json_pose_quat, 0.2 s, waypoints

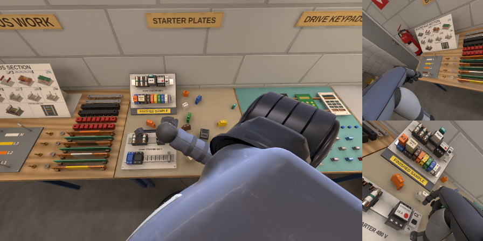R 390 -229 95, 1 1 -100, 74 -68 0, 43, tips 14 7 124, 15 86 125, 7 44 66, -10 42 58, -22 41 52. L 494 359 431, 0 0 -100, -100 0 0, 96, tips 15 12 123, 21 -106 124, 4 -106 125, -13 -107 122, -28 -104 102. Base. Head -44 57. Camera 100 -48 728, 39 -37 -84, -69 -72 0
{"right": {"position": [0.390, -0.229, 0.095], "rotation": [0.003, -0.915, -0.403, -0.007], "gripper": 0.043, "thumb": [0.014, 0.007, 0.124], "index": [0.015, 0.086, 0.125], "middle": [0.007, 0.044, 0.066], "ring": [-0.010, 0.042, 0.058], "little": [-0.022, 0.041, 0.052]}, "left": {"position": [0.494, 0.359, 0.431], "rotation": [0.001, 0.707, -0.707, 0.000], "gripper": 0.096, "thumb": [0.015, 0.012, 0.123], "index": [0.021, -0.106, 0.124], "middle": [0.004, -0.106, 0.125], "ring": [-0.013, -0.107, 0.122], "little": [-0.028, -0.104, 0.102]}, "base": [0.000, 0.000, 0.000], "head": [-0.768, 1.003]}

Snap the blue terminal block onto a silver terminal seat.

{"right": {"position": [0.396, -0.259, 0.131], "rotation": [0.002, -0.899, -0.439, -0.005], "gripper": 0.041, "thumb": [0.015, 0.010, 0.124], "index": [0.015, 0.084, 0.125], "middle": [0.007, 0.043, 0.073], "ring": [-0.010, 0.040, 0.065], "little": [-0.022, 0.040, 0.058]}}
